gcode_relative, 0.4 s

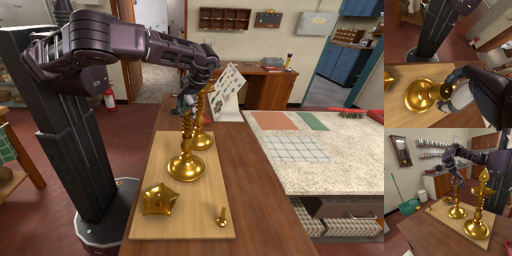R 507 -121 1090, 19 -15 -97, -74 62 -24, 41, tips 13 13 104, 20 67 105, 5 67 105, -8 34 55, -18 33 50. Base. Camera 591 -657 1395, -10 83 -55, 99 15 3

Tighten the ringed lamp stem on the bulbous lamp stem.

G91 G1 X-0.2 Y-0.5 Z-0.6 A0.1 B0.1 C-1.5 S14.4
M100 (thumb) 0.0 11.8 0.0
M100 (index) 0.0 -12.7 0.1
M100 (middle) 0.0 -12.4 0.0
